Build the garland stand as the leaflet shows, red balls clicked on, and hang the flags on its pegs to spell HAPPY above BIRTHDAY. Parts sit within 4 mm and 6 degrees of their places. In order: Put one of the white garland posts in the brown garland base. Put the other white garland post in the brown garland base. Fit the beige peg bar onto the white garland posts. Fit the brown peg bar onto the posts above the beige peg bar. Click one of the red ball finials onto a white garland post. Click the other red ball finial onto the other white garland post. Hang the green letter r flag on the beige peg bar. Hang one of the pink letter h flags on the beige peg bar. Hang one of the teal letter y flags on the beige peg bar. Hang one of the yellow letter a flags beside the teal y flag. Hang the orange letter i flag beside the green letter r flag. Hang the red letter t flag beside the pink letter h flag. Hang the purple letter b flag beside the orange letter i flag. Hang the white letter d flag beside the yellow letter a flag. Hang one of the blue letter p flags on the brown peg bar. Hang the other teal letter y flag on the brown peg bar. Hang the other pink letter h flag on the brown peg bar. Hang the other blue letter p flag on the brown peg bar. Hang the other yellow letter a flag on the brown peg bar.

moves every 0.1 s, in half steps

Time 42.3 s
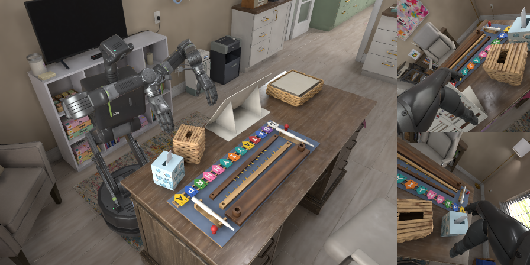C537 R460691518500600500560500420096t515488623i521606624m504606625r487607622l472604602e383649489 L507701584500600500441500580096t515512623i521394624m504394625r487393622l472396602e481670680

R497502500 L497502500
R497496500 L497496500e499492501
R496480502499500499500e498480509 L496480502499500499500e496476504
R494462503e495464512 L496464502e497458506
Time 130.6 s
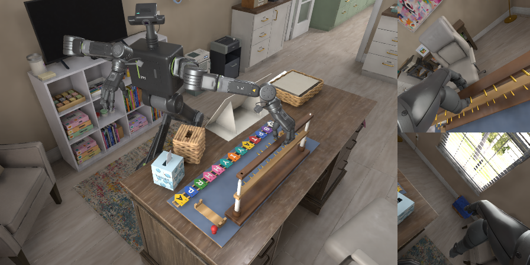C537 R409669528500600501456500410096t515488623i521606624m504606625r487607622l472604602e349628588 L587694487499600499423500563020t513471624i524437625m508436625r490457556l479462554e496640526

L492502509
L496504504
L501506501
L503508497501500499500
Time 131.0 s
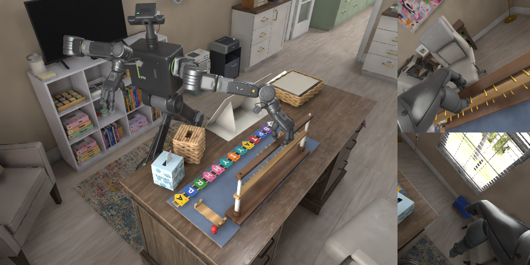C537 R409669528500600501456500410096t515488623i521606624m504606625r487607622l472604602e349628588 L587695487499600499423500563020t513471624i524437625m508436625r490457556l479462554e495641525

L501510496503500497500
L500510497
L499510501
L497510503
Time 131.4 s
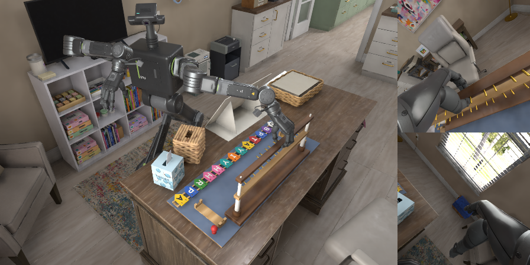C537 R409669528500600501456500410096t515488623i521606624m504606625r487607622l472604602e349628588 L587697486500600500423500564020t513471624i524437625m508436625r490457556l479462554e495642525

L499510504
L500506503
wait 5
L497502503
hold
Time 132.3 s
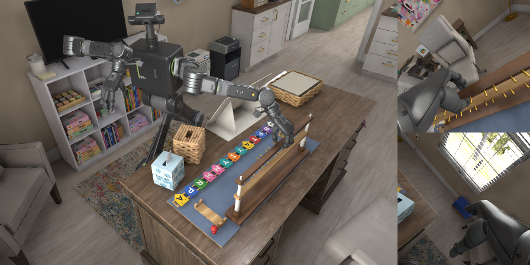C537 R409669528500600501456500410096t515488623i521606624m504606625r487607622l472604602e349628588 L587698486500600500423500564020t513471624i524437625m508436625r490457556l479462554e495643525

hold
L500502503
hold
Lt502482495i499509498m499509497
Lt500497500i500501500m500502500l500500501
Lt500501500i500499500m500499500l500500501
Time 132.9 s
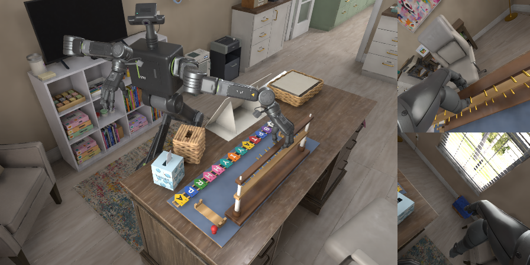C537 R409669528500600501456500410096t515488623i521606624m504606625r487607622l472604602e350628588 L587698486500600500423500564022t513472624i524437625m508435626r490457556l479462554e495643525

Lt500501500i500498500m500498500l501500500
Lt500501500i500498500m500498500l501500500
Lt500502500i500497500m500498500
Lt501505500i500494500m500495500r500501502l500500501
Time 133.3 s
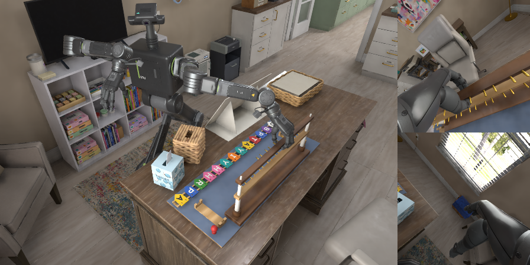C537 R409669528500600501456500410096t515488623i521606624m504606625r487607622l472604602e350628588 L587699486500600500423500564026t513474625i524434625m508433626r490457556l479462554e495643525

Lt502505500i500495500m499495500r500501504l500500502
Lt502503500r501503505
Lt501500500m499499499r500501506l500499503
L499492501t501499500l501499503
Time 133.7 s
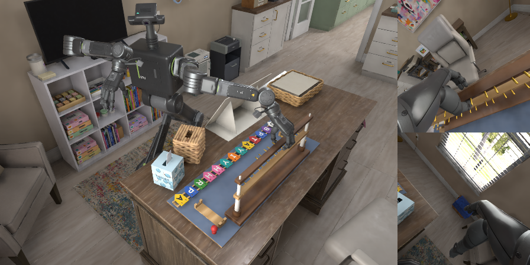C537 R409669528500600501456500410096t515488623i521606624m504606625r487607622l472604602e349628588 L587699486500600500423500564035t514479624i524429625m507428626r490460562l478462556e495643525

L497474503r500499503
L499454504r500500502l501500502
L500438511500502497500r500500502l500500501
L510438531501506496500
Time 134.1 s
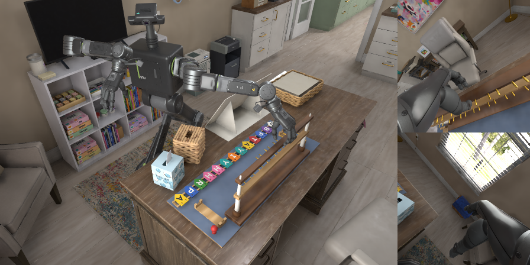C537 R409669528500600501456500410096t515488623i521606624m504606625r487607622l472604602e349628588 L587692486501600500423500564034t515478624i524429625m507428625r490459565l479461559e495640526

L524458571503514494500
L540478605504522493500
L544490620505526491500r500501500
L547494623507526490500
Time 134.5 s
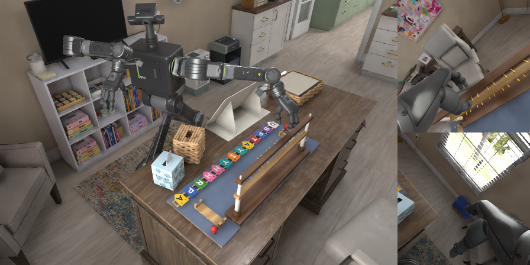C537 R409668528500600501456500410096t515488623i521606624m504606625r487607622l472604602e350628588 L595683505507600503433503574034t515478624i524429625m507428625r490459566l479461560e501630531

L545494623507526490500
L543494621507526490500
L545494623507526490500
L546494624507526490500
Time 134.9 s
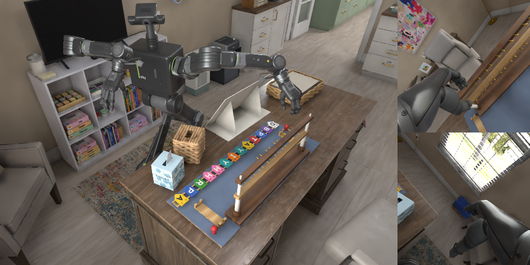C537 R409668528500600501456500410096t515488623i521606624m504606625r487607622l472604602e349628588 L605682530515599505448504585034t515478624i524429625m507428625r490460566l479461560e513623539

L546494624505526488500
L545494623505526488500
L545494623508528488500
L543494621507526490500e580512558
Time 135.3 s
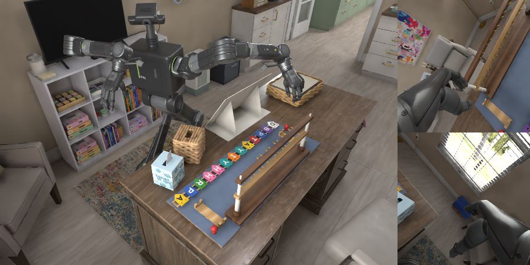C537 R409668528500600501456500410096t515488623i521606624m504606625r487607622l472604602e349628588 L615680556524597505466503594034t515478624i524429625m506428625r490460566l479461560e529620550

L545496623507526490500e588548546
L543510616507524490500e593582537
L540540605507524490500e589594542
L530572582505518491500e572592540
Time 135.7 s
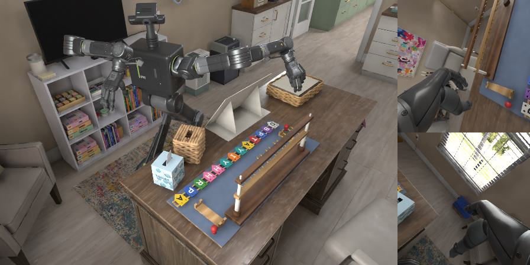C537 R409668528500600500456500410096t515488623i521606624m504606625r487607622l472604602e349628588 L625682581532595504484501599034t515478624i524429625m506428625r490460566l479461560e548634559

L516604550503512494500e548580525
L505622521e527568509
L500628506e517550505
L497630500e514546505
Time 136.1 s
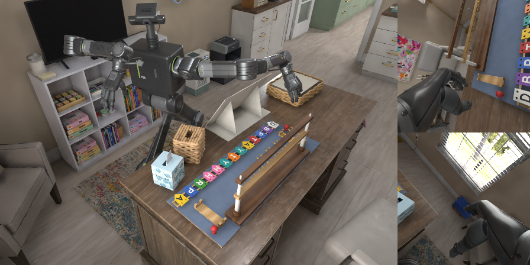C537 R409668528500600500456500410096t515488623i521606624m504606625r487607622l472604602e349628588 L628706588534594503489500599034t515478624i524429625m506428625r490460566l479461560e556649563

L496628499e513540509
L497618500e513540512
L499600499e512532517
L497578500e511524515
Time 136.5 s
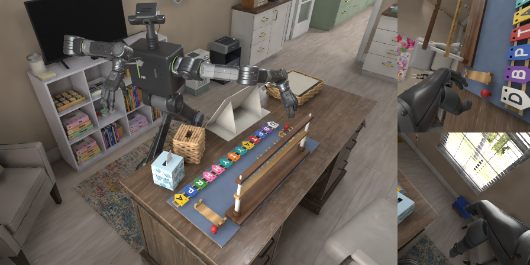C537 R409668528500600500456500410096t515488623i521606624m504606625r487607622l472604602e349628588 L628731588534594504489500599034t515478624i524429625m506428625r490460566l479461560e559658566

L496554499e506520508
L497530500e503514503
hold
hold
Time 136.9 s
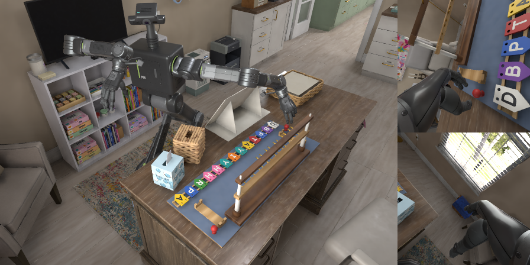C537 R409668528500600500456500410096t515488623i521606624m504606625r487607622l472604602e349628588 L628739588534594504489500599034t515478624i524429625m506428625r490460566l479461560e560661567

L497500497
hold
L499508499
L497524497
L497538497
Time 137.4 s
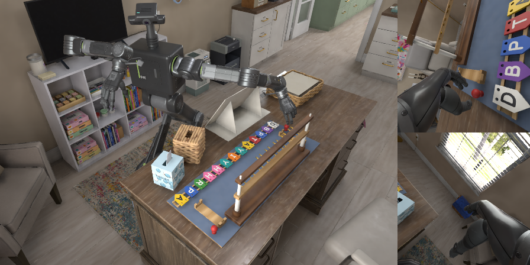C537 R409668528500600500456500410096t515488623i521606624m504606625r487607622l472604602e349628588 L628741587534594504489500599034t515478624i524429625m506428625r490460566l479461560e560662568

L497540497
L496538499
L496530499
L497520500
